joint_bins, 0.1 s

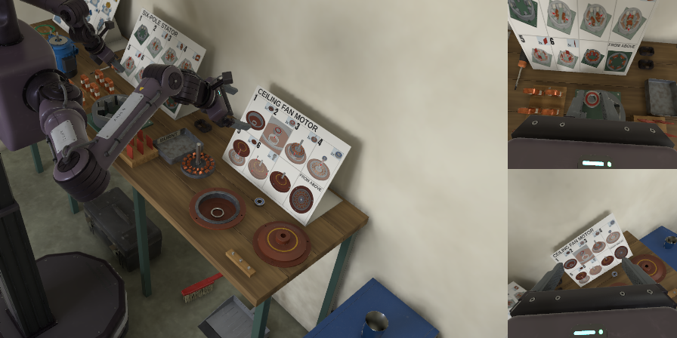R joints 81 112 -53 127 -60 -3 -39, 465 -461 426, 81 -9 -57, -34 -88 -33, 110. L joints 101 63 -103 132 -70 -31 -26, 478 210 213, 58 0 -82, -1 -100 0, 31. Torso joints 819. Base. Camera -346 -1308 1266, 54 51 -67, 74 -67 9

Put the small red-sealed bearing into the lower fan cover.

128 128 128 128 129 128 128 255 128 127 128 128 128 128 129 45 128 128 126 128
